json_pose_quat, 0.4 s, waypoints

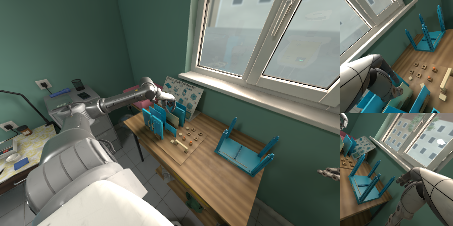R 561 -265 262, 35 25 -91, 74 52 42, 104, tips 9 -10 133, 25 112 135, 6 113 135, -11 113 131. L 558 448 235, 9 -5 -100, -87 49 -10, 4, tips 16 -36 134, 17 -65 135, 7 -47 80, -11 -44 71. Base. Head 42 39. Camera 118 57 700, 58 51 -64, 66 -75 0
{"right": {"position": [0.561, -0.265, 0.262], "rotation": [0.099, 0.451, 0.866, 0.193], "gripper": 0.104, "thumb": [0.009, -0.010, 0.133], "index": [0.025, 0.112, 0.135], "middle": [0.006, 0.113, 0.135], "ring": [-0.011, 0.113, 0.131]}, "left": {"position": [0.558, 0.448, 0.235], "rotation": [0.025, -0.503, 0.863, -0.042], "gripper": 0.004, "thumb": [0.016, -0.036, 0.134], "index": [0.017, -0.065, 0.135], "middle": [0.007, -0.047, 0.080], "ring": [-0.011, -0.044, 0.071]}, "base": [0.000, 0.000, 0.000], "head": [0.727, 0.687]}

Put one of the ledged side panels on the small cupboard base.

{"right": {"position": [0.561, -0.264, 0.262], "rotation": [0.099, 0.451, 0.866, 0.192], "middle": [0.007, 0.113, 0.135]}, "left": {"position": [0.540, 0.582, 0.213], "rotation": [0.043, -0.691, 0.721, -0.043], "gripper": 0.005, "thumb": [0.016, -0.035, 0.134], "index": [0.016, -0.066, 0.135], "middle": [0.007, -0.047, 0.081], "ring": [-0.011, -0.044, 0.072]}}
